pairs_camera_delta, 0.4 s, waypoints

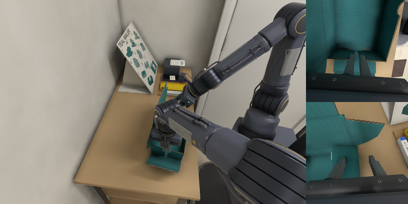R 108 12 803, -56 47 69, 28 -67 69, 59. L 57 193 674, 4 73 69, 96 17 -23, 12. Base. Camera 680, 0 -72 -70

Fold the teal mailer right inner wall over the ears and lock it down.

R: position x=-4 y=+38 z=+18 rotation rx=-0.1 ry=+0.3 rz=-0.4 grip=-6 | L: position x=+0 y=+5 z=+4 rotation rx=-0.1 ry=+0.3 rz=-0.3 grip=+1 | base forward=+0 left=+0 turn_left=+0.0
